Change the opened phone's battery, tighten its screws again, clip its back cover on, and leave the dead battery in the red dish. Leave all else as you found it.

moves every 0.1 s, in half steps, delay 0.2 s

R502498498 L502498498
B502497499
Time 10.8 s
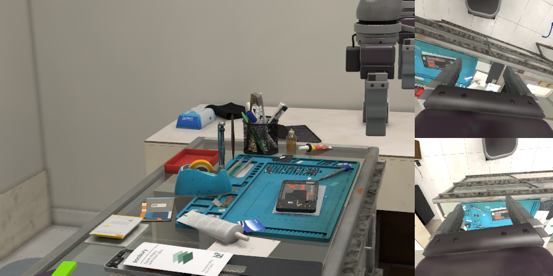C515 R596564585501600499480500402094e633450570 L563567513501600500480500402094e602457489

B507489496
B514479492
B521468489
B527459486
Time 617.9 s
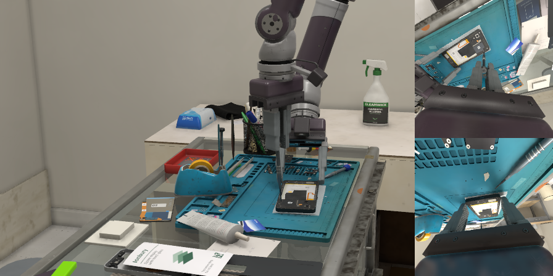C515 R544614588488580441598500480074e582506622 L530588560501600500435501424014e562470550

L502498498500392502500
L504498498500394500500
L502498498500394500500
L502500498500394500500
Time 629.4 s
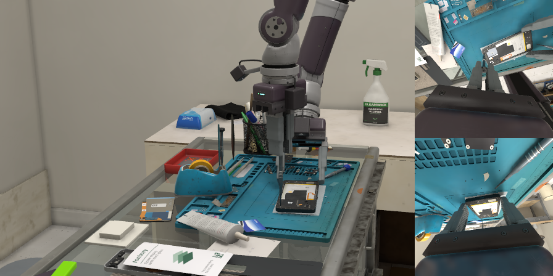C515 R544614588488580441598500480074e582506622 L531589556501600500586499551014e562470547

L500502500502618500500
L502502500500616500500
L502502500500616500500
L502502500500616500500
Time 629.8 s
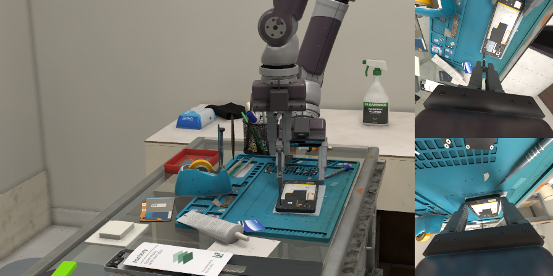C515 R544614587488580441598500480074e582506622 L530589556501600500595499470014e562470547

L502502500500618500500
L502502502500616500500
L502502502500616500500
L502502502500616500500
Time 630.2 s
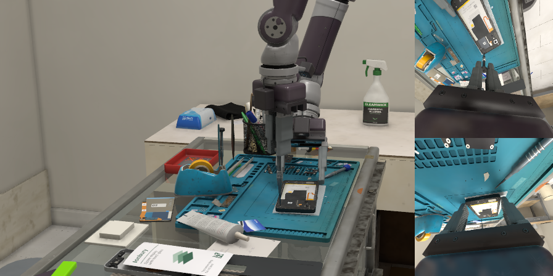C515 R544614587488580441598500480074e582506622 L530589556501600500542500409014e562470547

L504502502500616500500
L504502500500618500500
L504502500500616500500
L504502500500616500500
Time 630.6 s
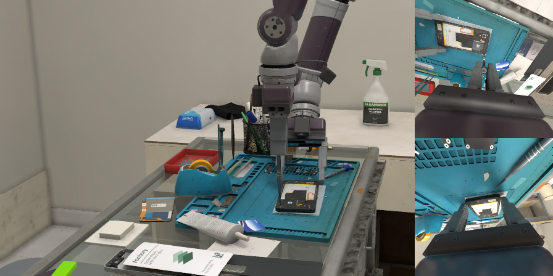C515 R544614587488580441598500480074e582506622 L530589556501600500461500408014e562470548

L504502500500616500500
L504502500500618500500
L504502500500616500500
L502502500500616502500
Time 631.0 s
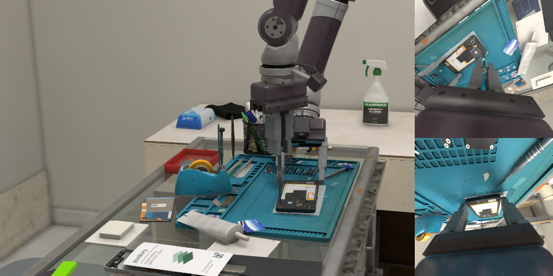C515 R544614587488580441598500480074e582506622 L531589556501600500405501467014e562470548

L502502498500616502500
L502502498500616500500
L504502498500616500500
L504502498500616500500
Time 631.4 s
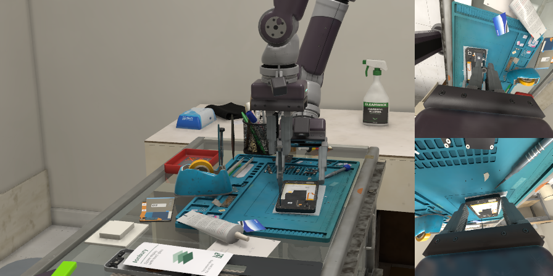C515 R544614587488580441598500480074e582506622 L531589556501600500412501548014e562470548

L504500498500610502500
L502496500500570500500
L502492500500520500500
L502492500500460500500
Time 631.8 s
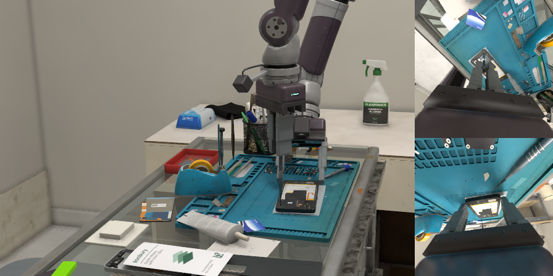C515 R544614587488580441598500480074e582506622 L531589556501600500465500594014e562470547

L502494500500412500500
L502498500498388500500
L502498502498386500500
L502498502500386500500
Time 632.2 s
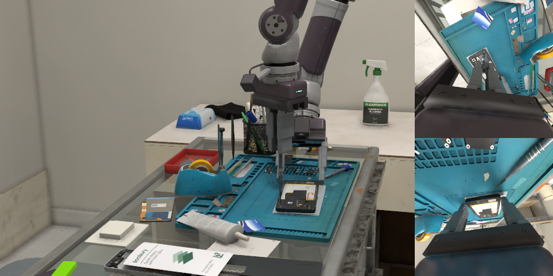C515 R544614587488580441598500480074e582506622 L531588556501600500424501565014e562470547

L502498502500386500500
L502498500500386500500
L502498500500384500500
L500498500500386500500
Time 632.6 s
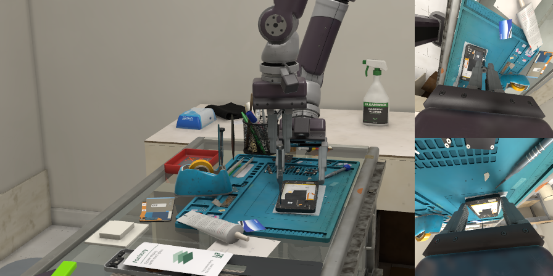C515 R544614587488580441598500480074e582506622 L531588556501600500401501487014e562470547

L500498500498384500500
L502498500498384500500
L502498500500386500500
L502498500500386500500
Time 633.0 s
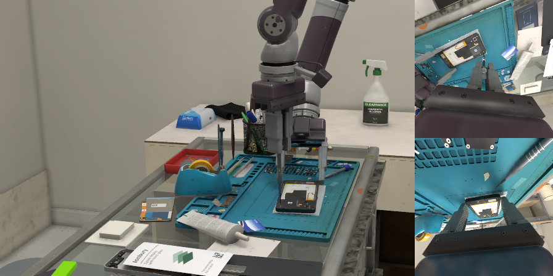C515 R544614587488580441598500480074e582506622 L530588556501600500443500418014e562470548

L502498500500386500500
L502498500500384502500
L502498498500384502500
L504498500500386500500
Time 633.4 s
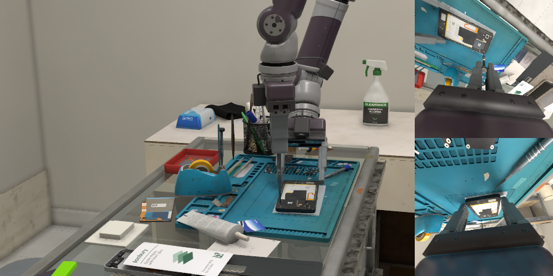C515 R544614587488580441598500480074e582506622 L530588556501600500522500403014e562470547

L504498500500386500500
L502498500500384500500
L502498500500384500500
L504498500500386500500
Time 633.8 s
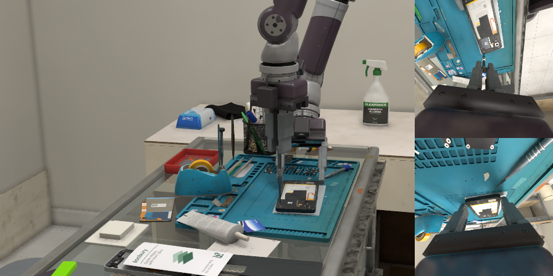C515 R544614587488580441598500480074e582506622 L530588556501600500587499451014e562470547

L504498500500386502500
L504498500500386502500
L504498500500384500500
L504498500500384500500
